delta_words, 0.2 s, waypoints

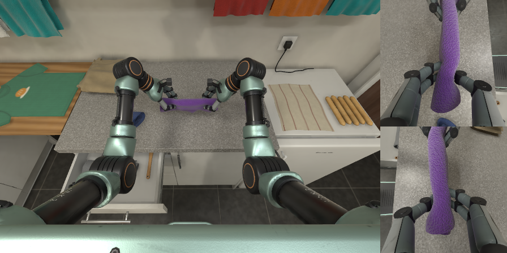R 65 548 485, -53 83 17, 0 -20 98, 14, tips 0 -20 145, 12 12 146, -12 10 146. L -73 546 486, 53 83 17, 0 21 -98, 12, tips 0 19 146, 12 -9 148, -12 -9 147. Base. Head 0 56. Camera 829, 0 83 55, 100 0 0

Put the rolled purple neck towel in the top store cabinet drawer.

R left 1 up 2 near 3 tipaway 0 close 13t500508497i500493497m500492497 L left 3 up 1 near 3 tipaway 0 close 12t500488496i500511495m500509497 B489519500
